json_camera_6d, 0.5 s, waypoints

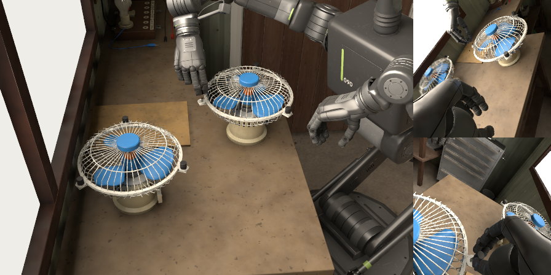R -13 -129 1240, 14 78 61, 2 61 -79, 6, tips 15 36 124, 24 56 125, 7 58 126, -10 43 56, -22 42 51. L 274 1 1031, 1 77 64, 82 36 -45, 25, tips 15 -27 125, 21 -67 125, 5 -66 126, -12 -68 121, -27 -69 109. Base. Camera 1698, -1 -77 -64
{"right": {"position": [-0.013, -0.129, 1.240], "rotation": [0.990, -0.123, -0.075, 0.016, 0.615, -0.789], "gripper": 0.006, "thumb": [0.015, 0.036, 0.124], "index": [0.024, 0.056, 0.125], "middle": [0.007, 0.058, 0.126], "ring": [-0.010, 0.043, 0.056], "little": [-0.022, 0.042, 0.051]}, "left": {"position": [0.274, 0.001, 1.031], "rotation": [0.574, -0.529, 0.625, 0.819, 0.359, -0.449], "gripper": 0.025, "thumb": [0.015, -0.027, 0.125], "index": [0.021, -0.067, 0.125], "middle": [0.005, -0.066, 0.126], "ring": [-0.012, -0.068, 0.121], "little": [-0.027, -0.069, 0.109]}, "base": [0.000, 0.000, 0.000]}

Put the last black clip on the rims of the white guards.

{"right": {"position": [-0.013, -0.123, 1.244], "rotation": [0.993, -0.101, -0.055, 0.017, 0.599, -0.800], "gripper": 0.000, "thumb": [0.016, 0.049, 0.120], "index": [0.022, 0.050, 0.123], "middle": [0.006, 0.050, 0.122], "ring": [-0.010, 0.043, 0.056], "little": [-0.021, 0.041, 0.051]}, "left": {"position": [0.273, 0.001, 1.031], "rotation": [0.574, -0.530, 0.625, 0.819, 0.358, -0.449], "gripper": 0.025, "thumb": [0.015, -0.027, 0.125], "index": [0.021, -0.067, 0.126], "middle": [0.005, -0.066, 0.126], "ring": [-0.013, -0.067, 0.121], "little": [-0.028, -0.069, 0.109]}, "base": [0.000, 0.000, 0.000]}
